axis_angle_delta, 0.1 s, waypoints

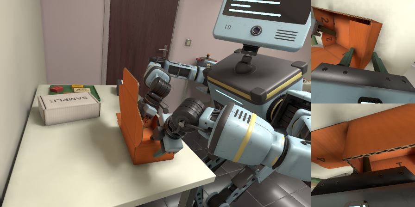R 574 -98 838, 46 -1 -89, 3 100 0, 3. L 569 119 887, 9 -52 -85, 7 85 -52, 54. Base. Camera 818 566 1253, -41 -83 -38, -91 38 16

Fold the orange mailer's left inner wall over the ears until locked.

right position: 0.0 0.1 -1.2; rotation: -0.44 0.39 -0.81 0.3; gripper: 0.0
left position: 0.3 0.1 -1.0; rotation: 0.77 -0.63 0.11 9.2; gripper: 4.5
base: 0.0 0.0 0.0
